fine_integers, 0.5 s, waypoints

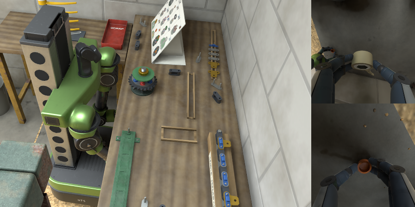R 539 47 29, 0 0 -100, -51 -86 0, 23, tips 0 -19 144, 12 21 146, -12 21 146. L 378 306 246, 21 -15 -97, -8 98 -17, 40, tips 0 28 145, 12 -30 146, -12 -29 146. Base. Camera 416 -1056 1894, -2 69 -72, 99 12 8
53890,4652,2889,-30241,8334,21,2289,0,-1913,14435,1152,2062,14632,-1152,2110,14637,37838,30568,24557,-1415,29219,-2404,4007,0,2795,14506,1152,-2980,14586,-1152,-2863,14593,0,0,0

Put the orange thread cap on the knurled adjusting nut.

51442,2516,11787,-30486,7678,75,768,0,-627,13948,1151,954,14231,-1151,806,14246,37836,30568,24615,-1413,29211,-2398,2533,0,506,13757,1151,-1395,14197,-1152,-471,13760,-3,5,0
